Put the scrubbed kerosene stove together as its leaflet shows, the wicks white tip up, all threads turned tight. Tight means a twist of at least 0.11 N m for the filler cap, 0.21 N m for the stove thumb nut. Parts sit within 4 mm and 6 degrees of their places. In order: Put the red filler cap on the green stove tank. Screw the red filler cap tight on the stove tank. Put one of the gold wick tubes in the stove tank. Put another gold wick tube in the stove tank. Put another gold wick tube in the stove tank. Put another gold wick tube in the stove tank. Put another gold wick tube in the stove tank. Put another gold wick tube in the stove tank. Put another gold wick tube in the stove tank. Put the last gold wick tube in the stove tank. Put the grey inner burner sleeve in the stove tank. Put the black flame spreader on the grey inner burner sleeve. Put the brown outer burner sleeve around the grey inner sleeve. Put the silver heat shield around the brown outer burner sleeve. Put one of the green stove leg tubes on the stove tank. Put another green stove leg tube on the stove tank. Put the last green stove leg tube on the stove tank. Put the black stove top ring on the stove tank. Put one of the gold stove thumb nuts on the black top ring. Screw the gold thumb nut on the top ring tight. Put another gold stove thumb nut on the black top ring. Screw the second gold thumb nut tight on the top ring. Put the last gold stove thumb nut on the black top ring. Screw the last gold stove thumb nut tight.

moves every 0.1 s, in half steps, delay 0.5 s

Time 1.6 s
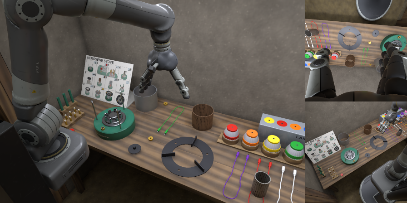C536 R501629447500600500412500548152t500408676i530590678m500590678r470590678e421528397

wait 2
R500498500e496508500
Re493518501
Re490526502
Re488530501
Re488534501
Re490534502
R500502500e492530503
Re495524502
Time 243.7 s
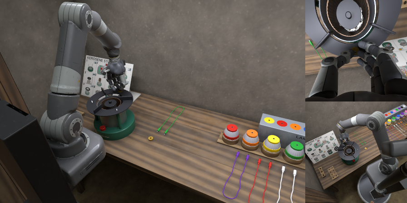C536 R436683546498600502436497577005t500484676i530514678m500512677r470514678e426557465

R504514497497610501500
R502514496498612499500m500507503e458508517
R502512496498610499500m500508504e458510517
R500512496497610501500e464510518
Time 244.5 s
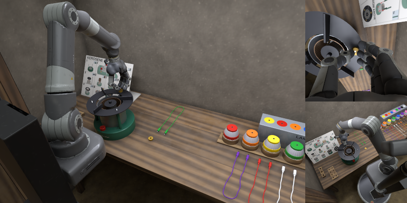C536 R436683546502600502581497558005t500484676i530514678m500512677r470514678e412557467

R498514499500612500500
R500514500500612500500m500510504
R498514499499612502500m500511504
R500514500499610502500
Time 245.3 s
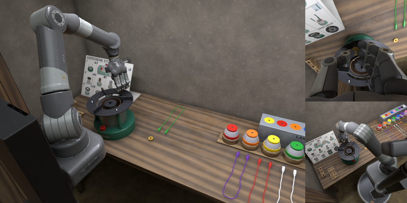C536 R437683545501600499552498415007t500484676i530514678m500514678r470514678e397561472

R498494499502460501500m500509504
R500496500502414501500m500499500
R503498499500394500500m500493497
R502500501500390500500m500492497
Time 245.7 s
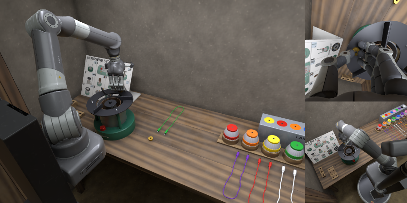C536 R437683545500600498480498402008t500484676i530514678m500515678r470514678e389565476

R500500500500390500500m500495498
R500500500500390500500
R500500500500392500500
R500500500502392501500
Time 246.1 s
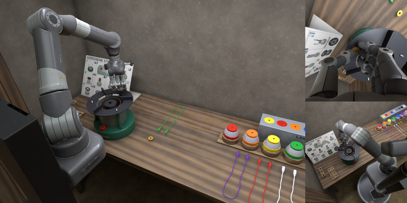C536 R436682545500600498520498402014t500484676i530514678m500521681r470515678e391563474

R500502500500390500500
R500500500500390500500
R500500500500392500500
R500500500500390500500
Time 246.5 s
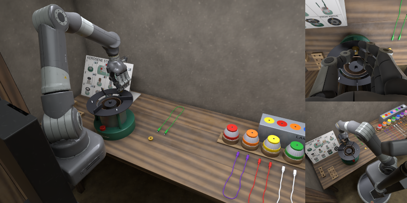C536 R437682545502600499586498449008t500484676i530514678m500515678r470515678e399560471

R501500498499392502500
R501502498499396502500
R500502500500396500500
R500502500500396500500
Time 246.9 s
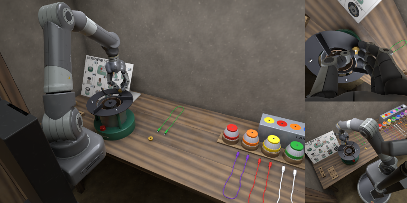C536 R436682546502600500598498520008t500484676i530514678m500515678r470515678e407557468

R500500500500396500500
R500500500500396500500
R500502500500396500500
R500502500500396500500
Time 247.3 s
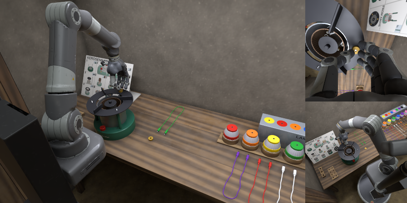C536 R437682546501600502544498590008t500484676i530514678m500515678r470515678e414556466

R500502500500396500500e523504498
R501500498500396500500
R500500500500396500500
R500500500500396500500
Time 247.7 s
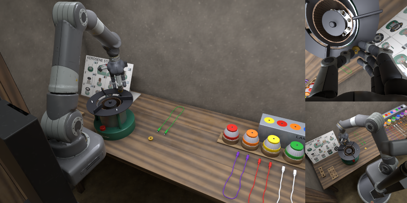C536 R436682546500600502466498594008t500484676i530514678m500515678r470515678e421556464

R500502500500394500500
R500502500500394500500
R500504500500412500500
R500512500500454500500
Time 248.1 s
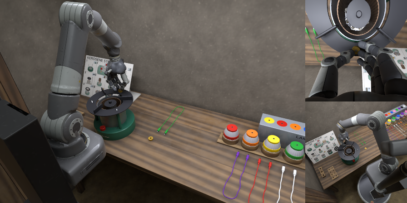C536 R436682546498600501409498542008t500484676i530514678m500515678r470515678e427557464

R500516500
R501514498
hold
hold
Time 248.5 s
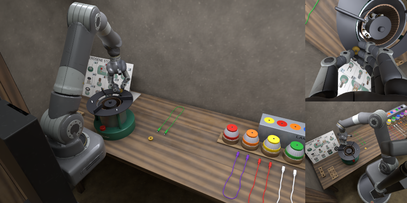C536 R436682546498600500407498465008t500484676i530514678m500515678r470515678e433558463

R504512500498546499500
R504514500498592499500m500502502
R502514501501610498500t500499500
R502512501501612498500
R504512502500610500500
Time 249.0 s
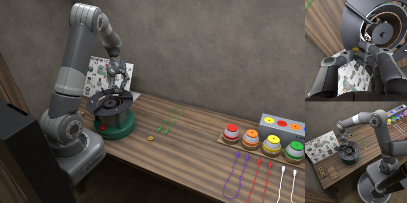C536 R436683545498600500412498453006t500484676i530514678m500514677r470515678e435559464

R504512502498610499500m500503503
R504512500498612499500
R504512500498612499500m500504503
R505512498498612499500m500505504e461500511
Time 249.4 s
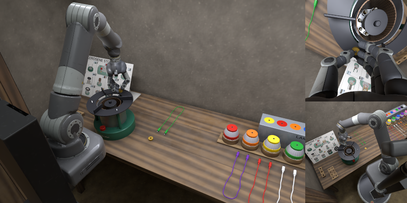C536 R436683545498600500400498505007t500483676i530514678m500513677r470515678e431558464

R505512498498612499500
R504514497498612499500
R504514497498612499500m500506503
R502518496498612499500m500507503
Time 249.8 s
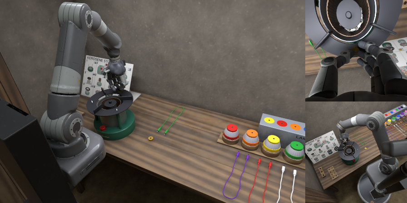C536 R436683546498600502428498570006t500483676i530514678m500513677r470515678e425557465

R502524496498612499500m500508504
R502528496497612501500t500501500
R500534496497612501500m500509505
R500540496497612501500m500510505
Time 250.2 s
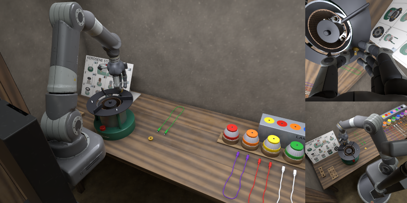C536 R436683546500600503513497599006t500483676i530514678m500512677r470515678e417557466

R499546497497612501500m500511505
R499552497497612501500
R498554499497612501500m500511506
R498554499497612501500t500500501m500509505
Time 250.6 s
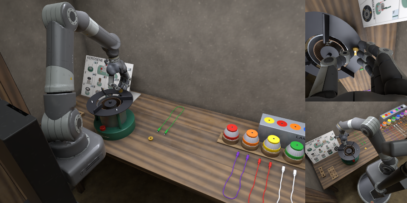C536 R437683546502600502582497557005t500483676i530514678m500511677r470514678e410557468

R501506507500496500500t500502500i500498500m500503503r500498500
Rt500504499i500497499m500501502r500497499
R504508504500476500500m500499501r500497499
Rt500504499m500499501
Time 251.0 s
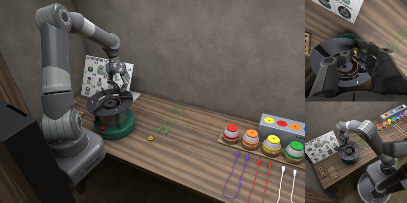C536 R437683546502600501598498478006t500483675i530514678m500513676r470514678e402559471

Ri500498500m500500501r500498500
Ri500498500r500498500
R500512500t500501499i500501500m500502501r500501500
R500516500t500493500i500509500m500508501r500509500
